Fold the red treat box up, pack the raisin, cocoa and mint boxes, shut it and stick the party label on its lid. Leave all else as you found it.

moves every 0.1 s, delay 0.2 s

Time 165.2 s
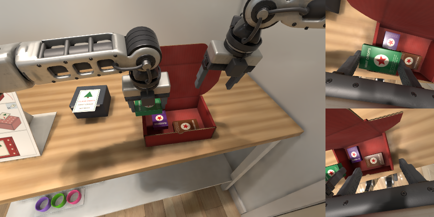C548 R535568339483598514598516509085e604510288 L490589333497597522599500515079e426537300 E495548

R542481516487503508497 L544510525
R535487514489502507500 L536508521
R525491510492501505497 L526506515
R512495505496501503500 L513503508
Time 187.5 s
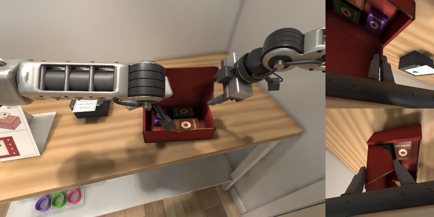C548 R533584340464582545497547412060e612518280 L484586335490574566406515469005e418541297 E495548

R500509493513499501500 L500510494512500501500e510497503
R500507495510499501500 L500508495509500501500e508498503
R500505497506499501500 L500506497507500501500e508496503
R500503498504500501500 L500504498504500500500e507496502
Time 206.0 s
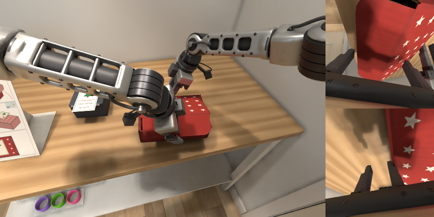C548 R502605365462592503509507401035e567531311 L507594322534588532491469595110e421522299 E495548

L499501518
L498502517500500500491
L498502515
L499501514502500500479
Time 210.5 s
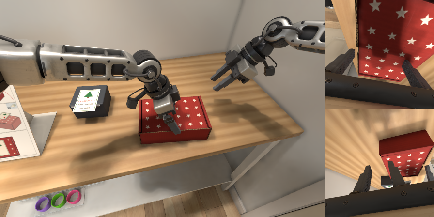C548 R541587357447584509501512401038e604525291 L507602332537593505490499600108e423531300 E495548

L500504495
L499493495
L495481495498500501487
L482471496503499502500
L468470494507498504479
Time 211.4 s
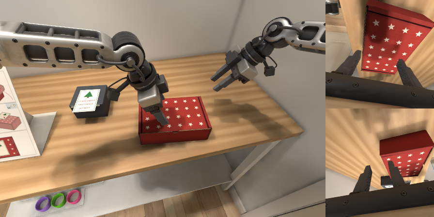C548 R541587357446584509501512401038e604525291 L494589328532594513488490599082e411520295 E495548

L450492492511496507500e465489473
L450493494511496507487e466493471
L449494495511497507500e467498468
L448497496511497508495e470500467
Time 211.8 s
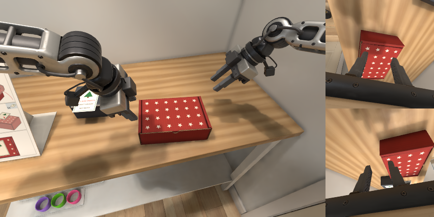C548 R541587357446584509501512401038e604525291 L472584325521592532485471595053e395513284 E495548

L449502501509497509500
L450507506508498510500
L453512510509498511500
L457514512511498511500
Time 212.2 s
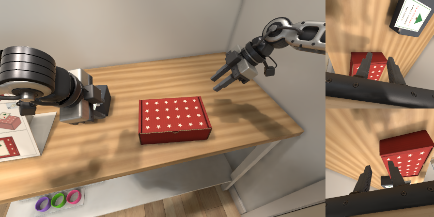C548 R541587357446584509501512401038e604525291 L450582324509588547485454588035e382513270 E495548

L467512510511498508500
L477508507510499505500
L489504504506500503500
L497501501
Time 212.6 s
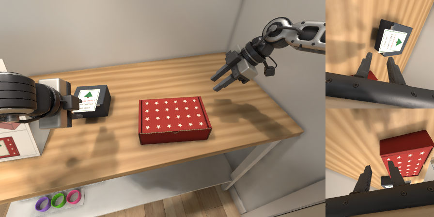C548 R541587357447584509501512401038e604525291 L431588328495579561491439578035e375520260 E495548

hold
L500500500
L500501501
L499507505
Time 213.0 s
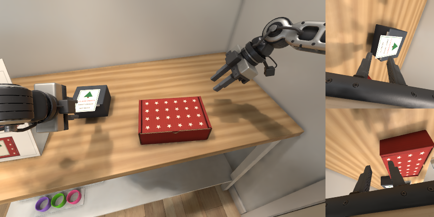C548 R541587357447584509501512401038e604525291 L429589329493577564492436576035e374521259 E495548

L499515509
L498521512
L498522514
L498520518
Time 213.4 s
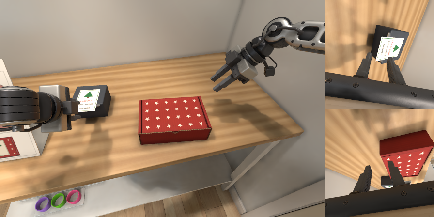C548 R541587357447584509501512401038e604525291 L428593332493577564492436576035e375522261 E495548

L497517521
L498511519
L499504514
L499492509
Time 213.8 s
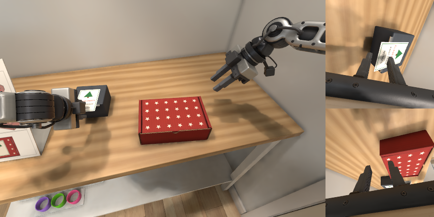C548 R541587357447584509501512401038e604525291 L427602340493577564492436576035e379526268 E495548

L499485505500500500474
L500487502
L500493500e501495500
Le500496500
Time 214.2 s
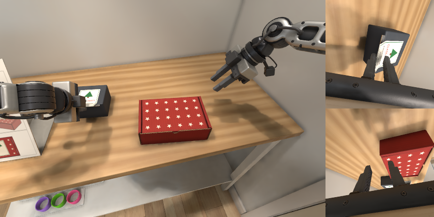C548 R540587357447584509501512401038e604525291 L427598343493577564492436576007e379525268 E495548

hold
hold
L500501500500500500493
hold
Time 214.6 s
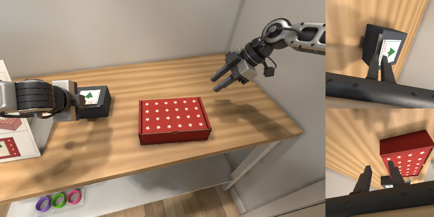C548 R541588357447584509501512401038e604525291 L427598343493577564492436576007e379524268 E495548

hold
hold
hold
hold
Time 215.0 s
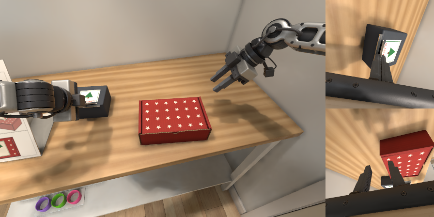C548 R541588357447584509501512401038e604525291 L427597343493577564492436576000e379524268 E495548

L500491498
L500481498
L501470496
L501461497
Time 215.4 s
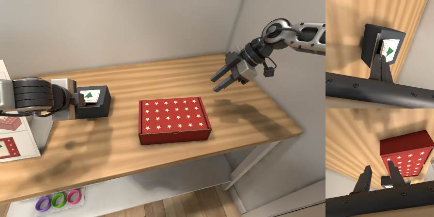C548 R541588357447584509501512401038e604525291 L427594342493577564492436576000e378522267 E495548

L500461497e497482489
L500467497e498485491
L500480498e500490495
Le501495499
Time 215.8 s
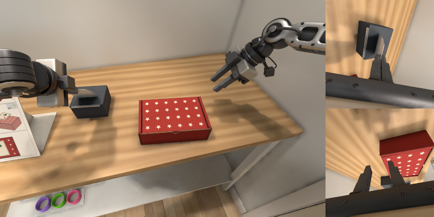C548 R541588357447584509501512401038e604525291 L427579341493577564492436576000e377516263 E495548

hold
hold
L513500501498500500500
L527500501496500500500
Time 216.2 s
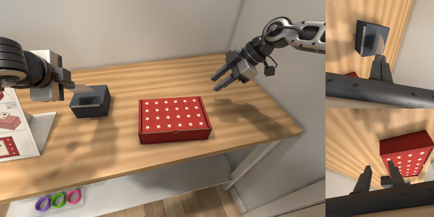C548 R541587357447584509501512401038e604525291 L427575341493577564492436576000e377513262 E495548

L539499501495500500500
L546499501495500499500
L549499501495500499500
L549500501495500499500e538491533
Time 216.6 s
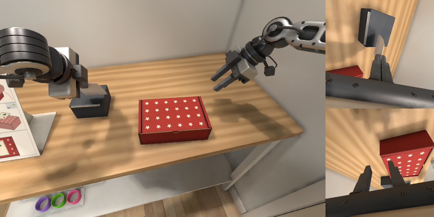C548 R541587357447584509501512401038e604525291 L440575341494580559492440580000e383511270 E495548

L550499501496501500500e539491530
L550499501497501500500e540494527
L550499500
L549499500498500499500
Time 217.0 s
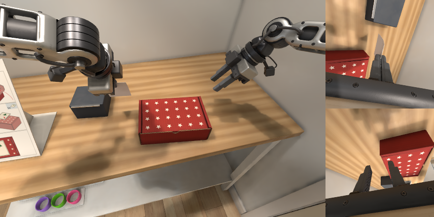C548 R540588357447584509501512401038e604525291 L464575342494584553492446584000e403507288 E495548

L549499501
L550499501
L550499501501501500500
L548499501
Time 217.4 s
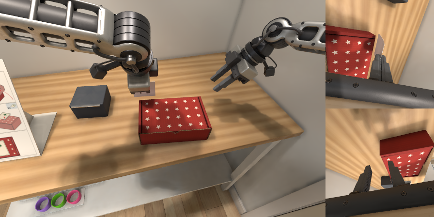C548 R541588357447584509501512401038e604525291 L486575342495586551491448585000e422508296 E495548

L538499501
L527500500501500500500e527499502
L514500500
hold
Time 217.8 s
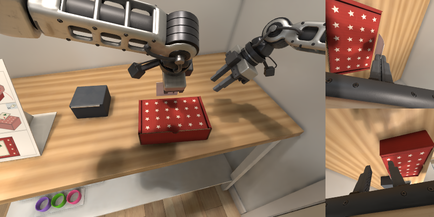C548 R540588357447584509501512401038e604525291 L503575343495585552492447585000e438509299 E495548

hold
L500500500
R498500500 L500501500
R487502500499499501500 L500506500
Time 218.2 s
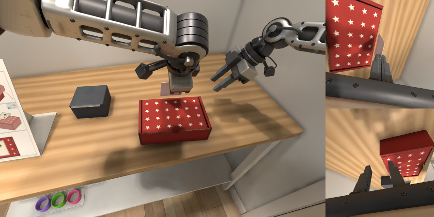C548 R541588357447584509501512401038e604525291 L504574343495585553492447584000e439508299 E495548

R474505501 L500512500
R464507502498499502500 L500514500
R458508502498499502500 L500513499
R456509501498499502500 L500513491
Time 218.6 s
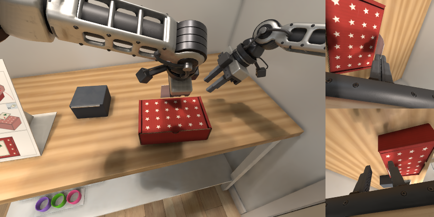C548 R531589357445583507503510401038e599526295 L504579343495585553492447584000e439511300 E495548

R456510500498499502500e473502518 L501513483
R458512499499499502500 L501515480
R460515498 L501518481
R467516497 L502521484
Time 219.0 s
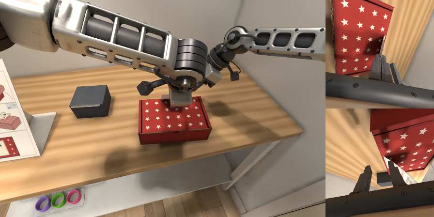C548 R514593358443582504504507400038e591527301 L505583338495585553492447584000e440512300 E495548

R476514496 L502523488
R487511497 L501524492
R496509499 L500524494
L500515497
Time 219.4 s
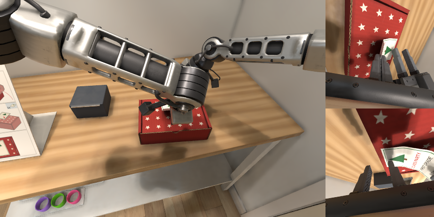C548 R501599356442582504504507400038e582530306 L505593332495585553492447584000e442516301 E495548

R501504500
hold
hold
L500501500499500500512
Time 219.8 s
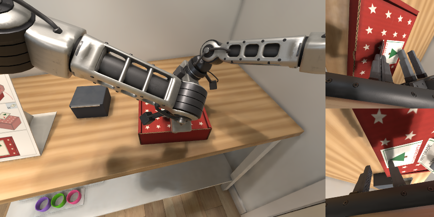C548 R500600356442581504504507400038e581531307 L505598331495584554492446584000e443520301 E495548

hold
hold
hold
L500499499
L500499491
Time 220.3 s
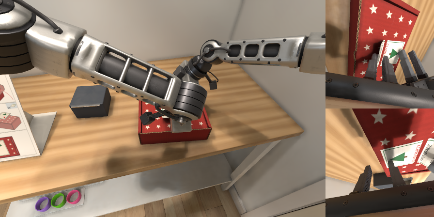C548 R500600356442581504504507400038e581531307 L505598331495585553492447584012e443520302 E495548

L498497482500500500504
L486492479500500499500
L472487480499500498511
L461485488499500497500e457482494
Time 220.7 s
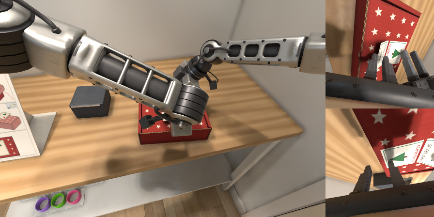C548 R500600356442581504504507400038e581531307 L505597327495585553492447584015e443519301 E495548

R501503500 L456486497498500496509e449482489
R501498500 L454487501498500495500
R501493498 L454487501498500495510
R502493485498498500500 L454487501498500496500
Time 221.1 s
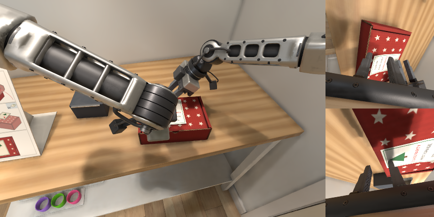C548 R500600356442581504504507400038e581531307 L490591321499585552490448585035e426513299 E495548

R503498471496497500500 L455486501499500496509
R504503464497498500500 L455486501499500496500e448494463
R503504466 L455487501498500496506e453495459
R502506477 L462489500498500496500
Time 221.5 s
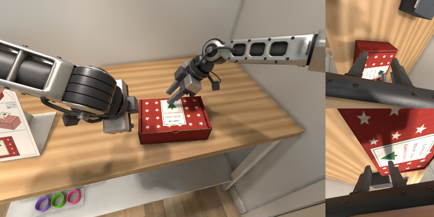C548 R501598348442582499507504400038e586529304 L467584321506586550486451586054e395509282 E495548

R501509490 L471492500499500497500
R500508498 L484496501
R500505500 L495499501
R500501498 L500500501
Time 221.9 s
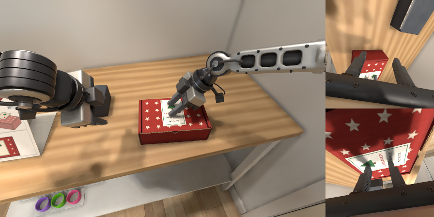C548 R502601340442581499507504400038e589528303 L453580321511587548484454587060e382510269 E495548

R501496495
R501496484
R502498476
R502503481
